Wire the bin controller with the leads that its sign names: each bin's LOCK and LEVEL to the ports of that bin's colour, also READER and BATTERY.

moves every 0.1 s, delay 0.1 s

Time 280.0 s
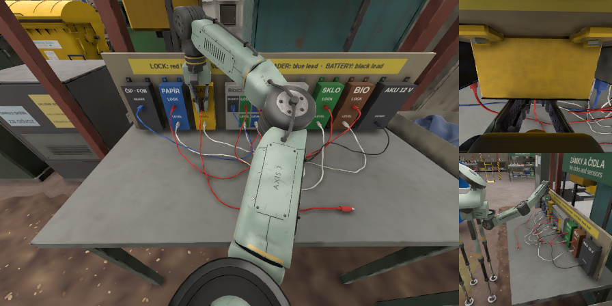C542 R472565389500600507600500499017e526539321 E500542

hold
R500497498
R500493495
R501486486500501499500e504489492
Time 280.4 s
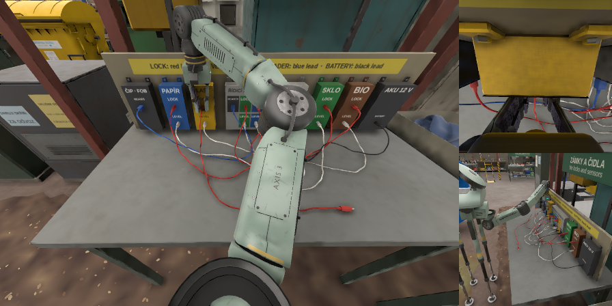C542 R472564388500600508600500500021e526539320 E500542

R503482476e511486487
R511483469500504500500
R521488466500509500500
R531494468500513500500
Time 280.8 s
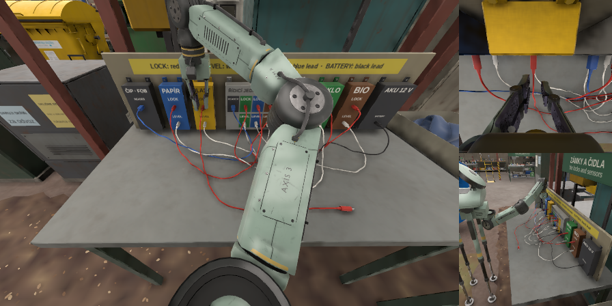C542 R474557379501600508600500497021e532534315 E500542

R538498470499516500500e538496472
R542501471499518501500e538497469
R542502471499518501500e536499468
R542505472499518500500e534501468
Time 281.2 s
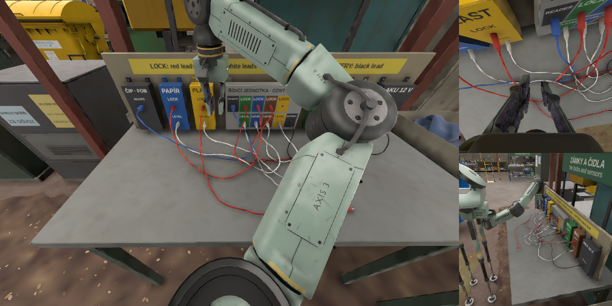C542 R490556365502600509597500474021e548532303 E500542

R542509472499518500500e533503466
R543513472499518500500e532506464
R543515472499518500500e530508463
R541516473499518500500e527509462
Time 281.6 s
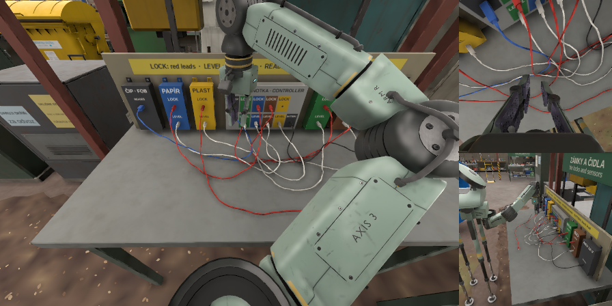C542 R507560353504600508586500450021e562534288 E500542

R542516472499518500500e525510460
R541514473499517500500e521510460
R541513473499517500500e519510459
R541511473499517500500e516510459
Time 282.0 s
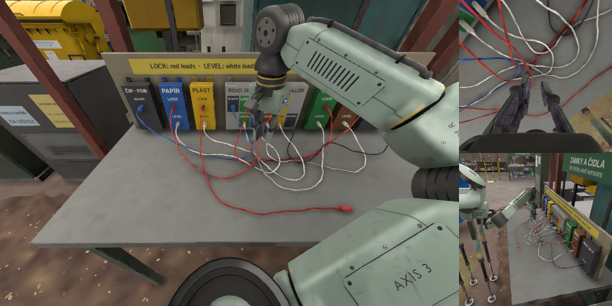C542 R526566340505600506570501428021e573538269 E500542

R542509472499518500500e513509458
R542509472499518500500e510509458
R541508473500517500500
R542509472500518500500e501502454
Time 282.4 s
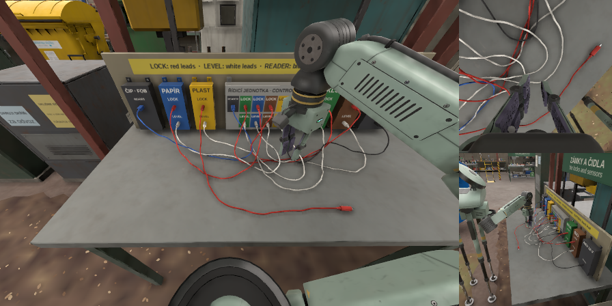C542 R543571328506600504548500413021e579543251 E500542

R542509472499518500500e495493452
R541508472499517500500e495498457
R542508471500517499500e497507462
R542509471500518499500e497510467
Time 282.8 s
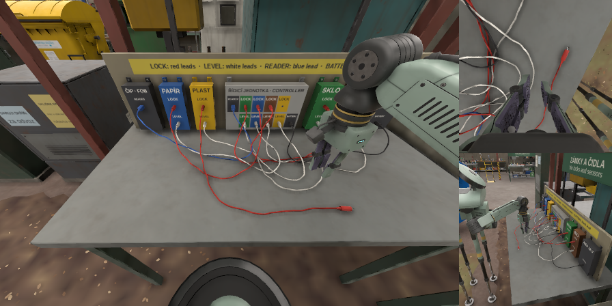C542 R562575315506600502523500403021e578543231 E500542

R538509473500517500500e496509470
R532509478499514500500e496506476
R525509483499510500500
R514507491500506499500
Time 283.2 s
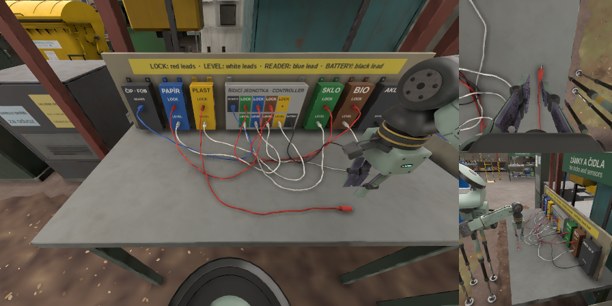C542 R578579303507600500499500400021e576547218 E500542

R505505497
hold
hold
hold
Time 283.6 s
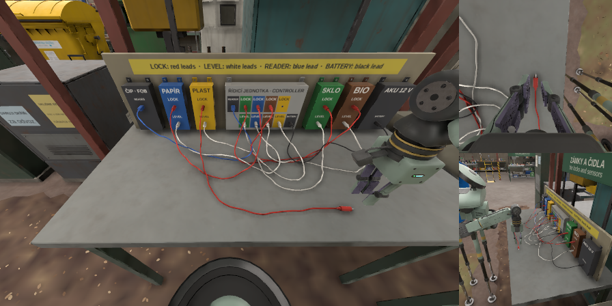C542 R582581300507600500493500400021e576549215 E500542

R495507500
R490514500
R486521501
R484526501
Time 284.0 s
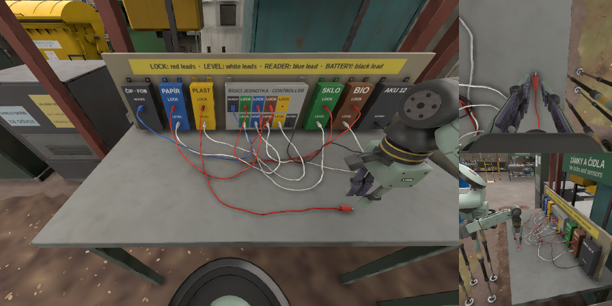C542 R579585301508600500493500400021e576550214 E500542

R488526501e501507498
R495522500
R498514500500500501500
R499508500
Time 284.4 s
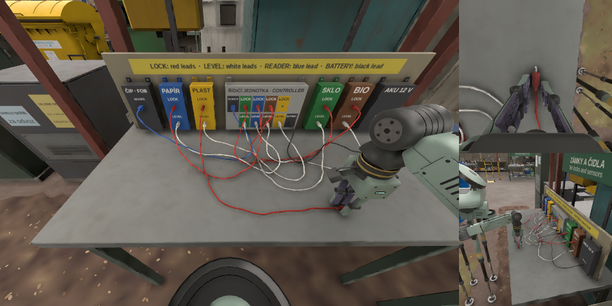C542 R575596301507600500493500400021e577554213 E500542

hold
hold
R500502500500500500479
hold
hold
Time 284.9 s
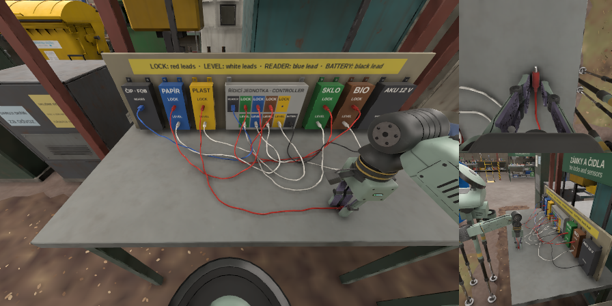C542 R575597301507600500493501400020e578555213 E500542

hold
hold
hold
hold
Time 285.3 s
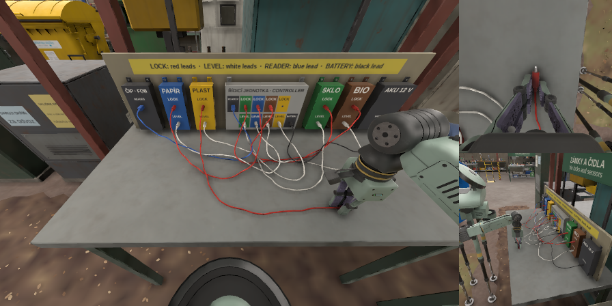C542 R575597301507600500493501400012e578555213 E500542

hold
R500496499
R498490499499499500500
R495478501499496500500
R493469503500492500500
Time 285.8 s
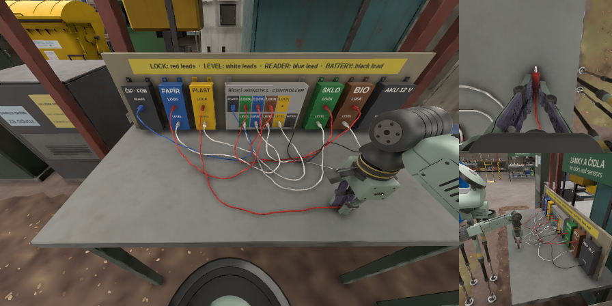C542 R574595301507600500494500400012e577554213 E500542

R492465508500488500500
R492465513500484500500e500484518
R493469518500482500500
R494471520500482500500
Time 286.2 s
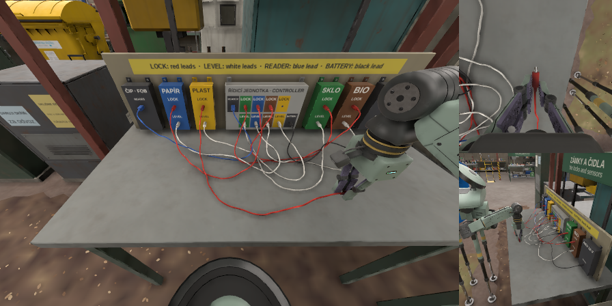C542 R571580304507600501512500401012e577549219 E500542

R494472522500482500500
R494474523500482500500
R493476524500482499500
R493480526500482499500e498489529
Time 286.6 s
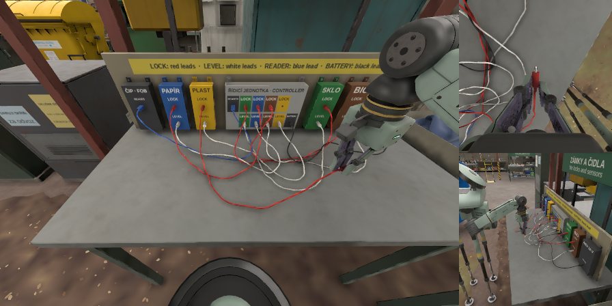C542 R569568314506600503539500408012e579544231 E500542

R492485529500482500500
R491492531500483500500
R491498533500483500500
R491500534501482500500
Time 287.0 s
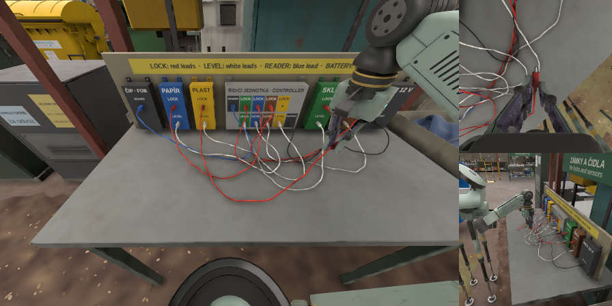C542 R565561327505600504562500422012e578541246 E500542

R490500535501482500500e496499533
R491499534501483500500
R490496535501482500500
R491495534500482499500
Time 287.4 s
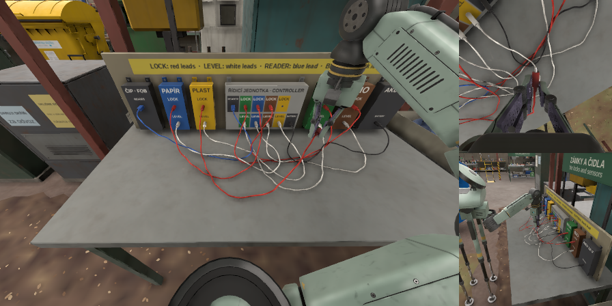C542 R561561342503600505581500441012e577541261 E500542

R490493533500482499500
R491491532501482500500e486495530
R491493533501482500500e485496529
R491496534501482500500e484498531
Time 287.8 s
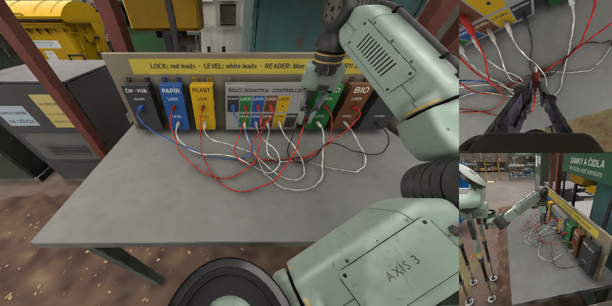C542 R557558357502600505594500466012e572540276 E500542

R490500534501483500500e484500530
R491502533501484499500
R493508529501487499500
R495515525500490500500
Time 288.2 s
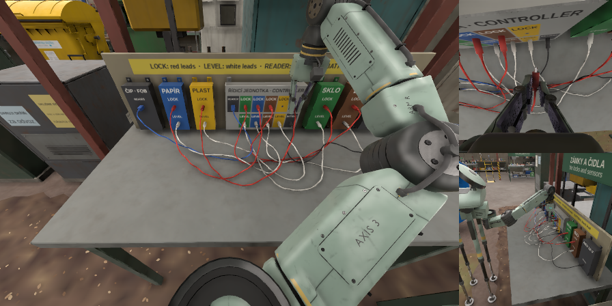C542 R554557372500600506600500492012e565540290 E500542

R498518519500495500500
R499516514
R500510510501500500500
R500504508
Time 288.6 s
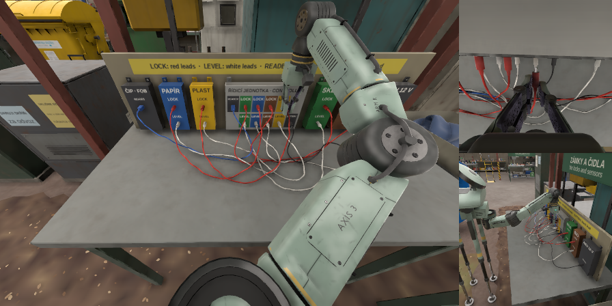C542 R552564381500600506600500501012e562544297 E500542

R500501505
hold
hold
hold
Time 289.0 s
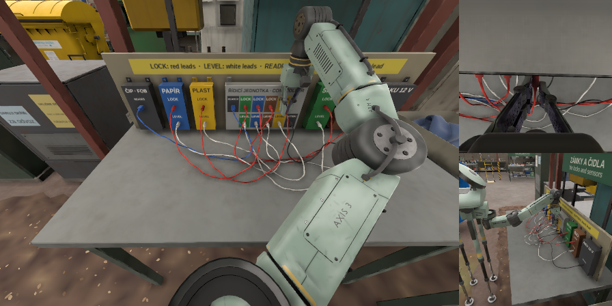C542 R552565383500600507600500501012e561545299 E500542

hold
R500500503
R501499505
R500499506
R500500506
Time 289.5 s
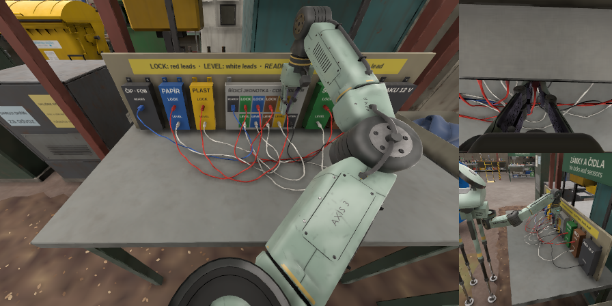C542 R553565384500600507600500501012e560545300 E500542

R500500506501500500500
R500500506
R499500507502500500500
R499500508
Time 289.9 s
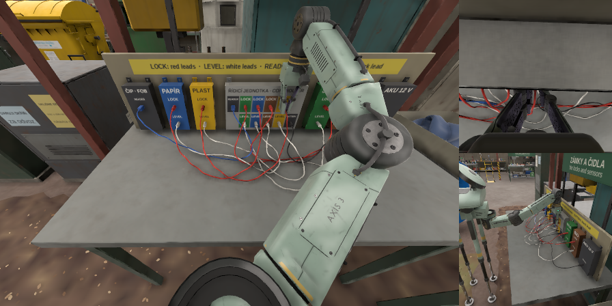C542 R552565386500600506600500501012e558545302 E500542

R499500510
R499501511e495496502
R499501509e497497501
R500500508
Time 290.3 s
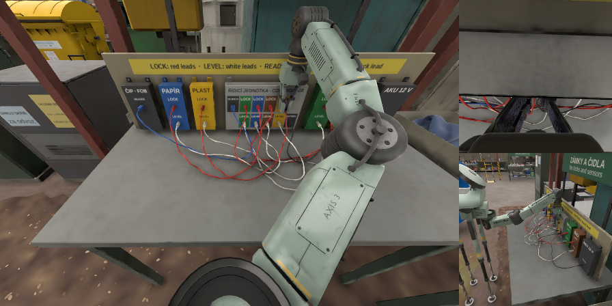C542 R552565388500600506600500501012e556544303 E500542

R499500508503500500500
hold
hold
R500500504502500500500
R500500500501500500510
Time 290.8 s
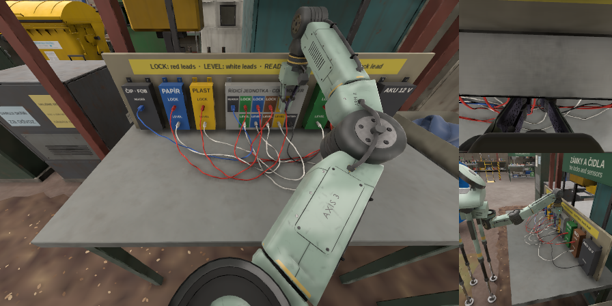C542 R552565388500600506600500501012e556544304 E500542

R500500499501500500509
hold
hold
R501500500
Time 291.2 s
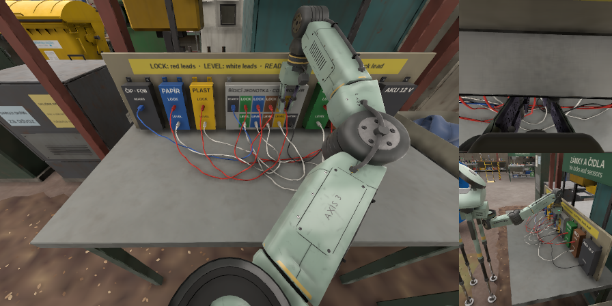C542 R552565387500600506600500501021e557544302 E500542

R501497498
R500492494
R500486484
R500482474501500500506
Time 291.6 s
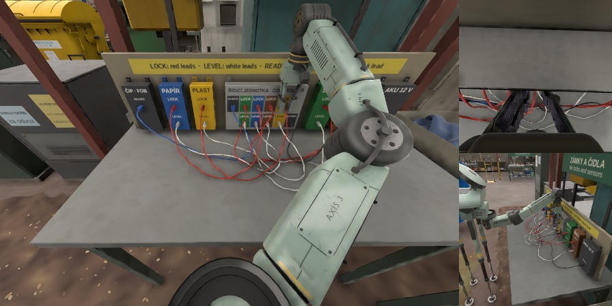C542 R553563386500600507600500501021e557543301 E500542

R500481462502500500500e522492467
R500482454503500500517e526493459
R500484451505500500500e528499453
R500486450507500501519e527502451
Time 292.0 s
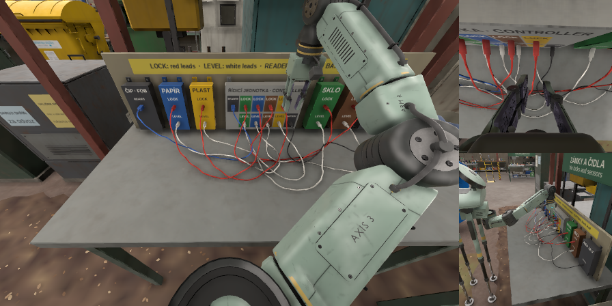C542 R552555371501600510600499501031e566540288 E500542

R501488451507500501500e523504452
R501488454506500501510e517501453
R500491466505500501500e510499463
R499495478503500501500e506500477
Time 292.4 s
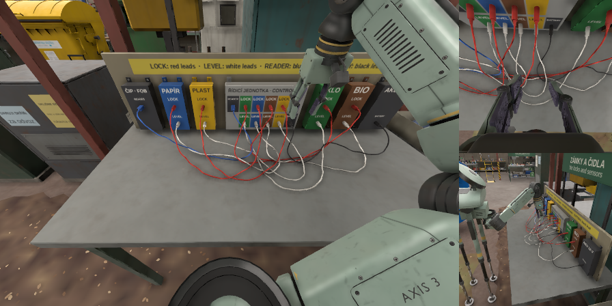C542 R552550350501598521600499501053e576541266 E500542

R499498490
R500499497
hold
hold
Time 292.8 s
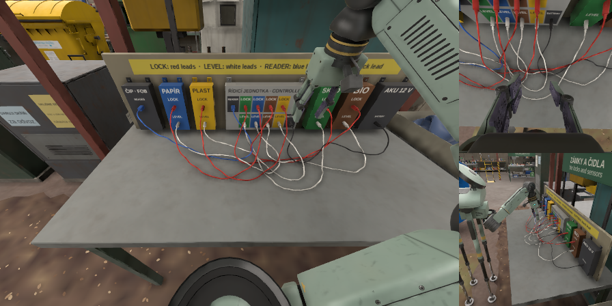C542 R552548344500597524600500501054e577541260 E500542

hold
hold
hold
hold
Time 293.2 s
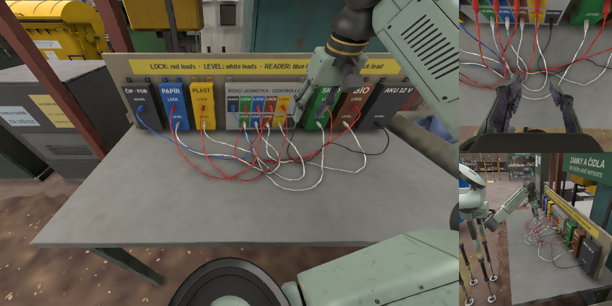C542 R552548344500597524600500501054e577541260 E500542

hold
hold
hold
hold
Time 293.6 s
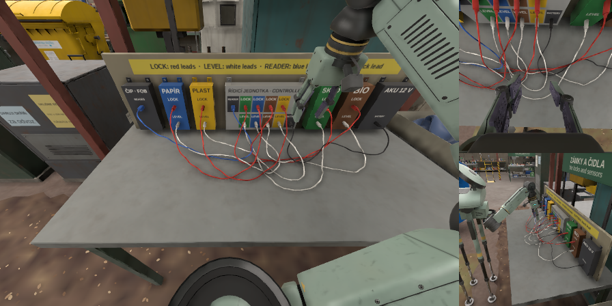C542 R552548344500597524600500501054e577541260 E500542

done
